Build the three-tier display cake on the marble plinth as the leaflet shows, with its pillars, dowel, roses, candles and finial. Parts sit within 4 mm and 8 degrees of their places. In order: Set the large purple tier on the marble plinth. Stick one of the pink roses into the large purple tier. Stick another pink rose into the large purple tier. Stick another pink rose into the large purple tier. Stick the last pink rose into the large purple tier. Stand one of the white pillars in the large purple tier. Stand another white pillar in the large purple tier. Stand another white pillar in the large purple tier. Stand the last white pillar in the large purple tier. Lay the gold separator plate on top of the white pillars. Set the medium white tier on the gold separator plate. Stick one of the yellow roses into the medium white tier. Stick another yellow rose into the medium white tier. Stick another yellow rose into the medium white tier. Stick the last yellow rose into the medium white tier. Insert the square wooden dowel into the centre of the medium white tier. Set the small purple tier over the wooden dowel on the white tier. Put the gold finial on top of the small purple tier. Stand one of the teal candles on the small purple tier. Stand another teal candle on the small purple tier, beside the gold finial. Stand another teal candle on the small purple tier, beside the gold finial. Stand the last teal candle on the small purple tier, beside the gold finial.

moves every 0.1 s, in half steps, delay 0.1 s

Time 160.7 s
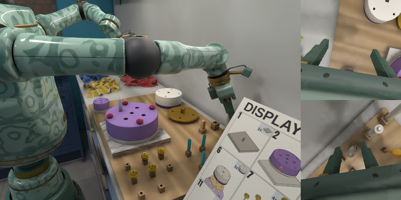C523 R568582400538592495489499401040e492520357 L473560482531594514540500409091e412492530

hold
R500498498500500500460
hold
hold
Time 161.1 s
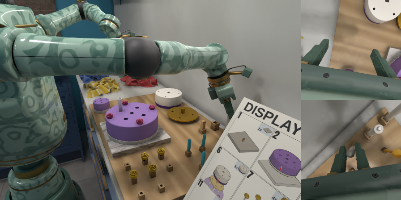C523 R568582400538592495489499401013e492520357 L473560482531594514540500409091e412492530

hold
R498496500
R498486500
R498470500
R498450500
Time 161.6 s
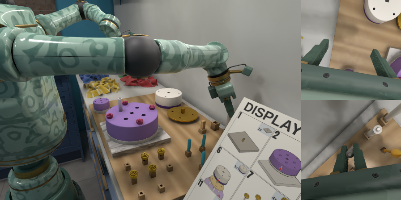C523 R568580400539592495489499401013e492519357 L473560482531594514540500409091e412492530

R494436501
R466436506
R437446513
R414452516e497466447
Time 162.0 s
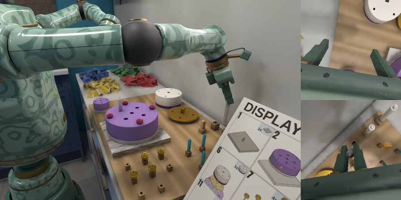C523 R564567401539592495489500401013e492512353 L473560482531594514540500409091e412492530

R404454518
R397456519
R395462520
R395466520
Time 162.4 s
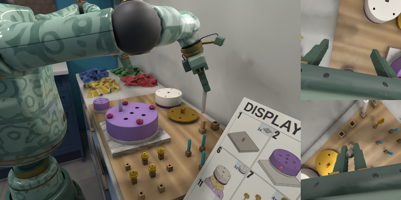C523 R543558405540592496489500401013e491504343 L473560482531594514540500409091e412492530

R393468520
R393472522
R391476522
R388484523
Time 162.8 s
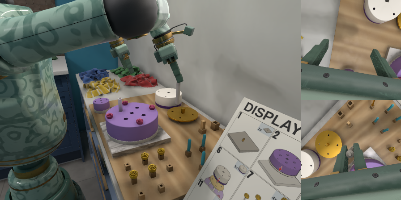C523 R521551410540592496489500401013e490497341 L473560482531594514540500409091e412492530

R388492523e498486524
R395502522e501496529
R401512519e502500535
R422520517e502504537
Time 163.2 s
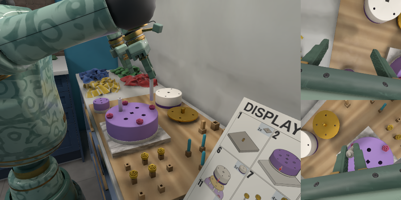C523 R498550414540592496489500401013e489493345 L473560482531594514540500409091e412493530

R441526512e504516533
R464526508e504518521
R481516505
R490510500
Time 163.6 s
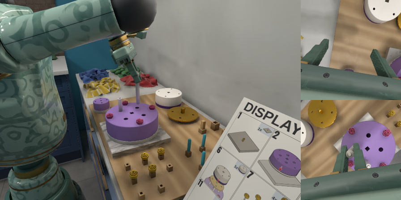C523 R487555417539592495489500401013e490495352 L473560482531594514540500409091e412492530

hold
hold
hold
R500502500
R500506500
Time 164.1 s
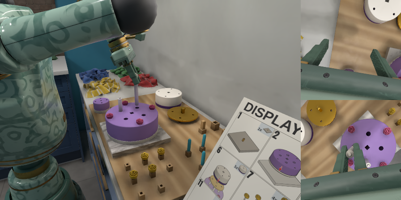C523 R487555417539592496489500401013e490496352 L473560482531594514540500409091e412492530

R500510500
R500512500
R500516500498500500500
R498520498
